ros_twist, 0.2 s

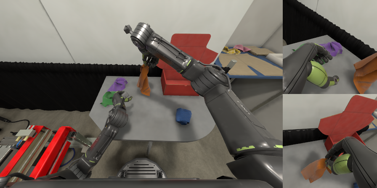R 611 -30 1061, 19 18 -97, 70 -71 0, 0, tips 16 46 122, 21 58 125, 4 55 124, -12 54 122, -28 55 109. L 498 94 906, 73 -44 -53, -55 -83 -6, 47, tips 15 -16 124, 21 -78 125, 4 -78 126, -13 -79 122, -28 -81 110. Base. Head 0 48. Camera 101 1 1360, 67 0 -74, 0 -100 0

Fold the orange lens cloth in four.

right_twist: {linear: {x: 0.000, y: 0.000, z: 0.000}, angular: {x: 0.00, y: 0.00, z: 0.00}}
right_gripper: {position: 0.000}
right_thumb: {thumb_x: 0.000, thumb_y: 0.000, thumb_z: 0.000}
right_index: {index_x: 0.000, index_y: 0.000, index_z: 0.000}
right_middle: {middle_x: 0.000, middle_y: 0.000, middle_z: 0.000}
right_ring: {ring_x: 0.000, ring_y: 0.000, ring_z: 0.000}
right_little: {little_x: 0.000, little_y: 0.000, little_z: 0.000}
left_twist: {linear: {x: 0.077, y: -0.079, z: -0.005}, angular: {x: -0.04, y: -0.05, z: 0.12}}
left_gripper: {position: 0.046}
left_thumb: {thumb_x: 0.000, thumb_y: 0.000, thumb_z: 0.000}
left_index: {index_x: 0.000, index_y: 0.005, index_z: 0.000}
left_middle: {middle_x: 0.000, middle_y: 0.000, middle_z: 0.000}
left_ring: {ring_x: 0.000, ring_y: 0.005, ring_z: 0.000}
left_little: {little_x: 0.000, little_y: 0.005, little_z: 0.000}
cmd_vel: {linear: {x: 0.000, y: 0.000}, angular: {z: 0.00}}
head: {pan: 0.00, tilt: 0.00}
